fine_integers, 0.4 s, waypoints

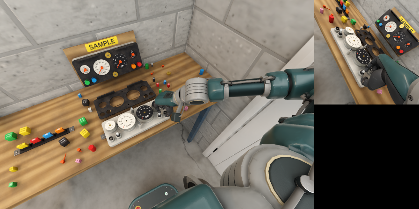R 396 -195 71, 0 0 -100, 83 56 0, 10, tips 15 29 124, 15 65 125, 6 43 74, -10 40 66, -21 39 60. Base. Camera 117 -36 598, 52 -24 -82, -43 -90 0
39604,-19549,7099,14791,27685,56,1036,1517,2891,12427,1516,6534,12525,635,4320,7383,-1017,4035,6616,-2143,3935,5964,0,0,0

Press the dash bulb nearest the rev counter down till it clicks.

39279,-20007,5570,14803,27690,34,1071,1525,2878,12430,1505,6538,12525,641,4338,7319,-1032,4036,6594,-2099,3898,5934,0,1,3
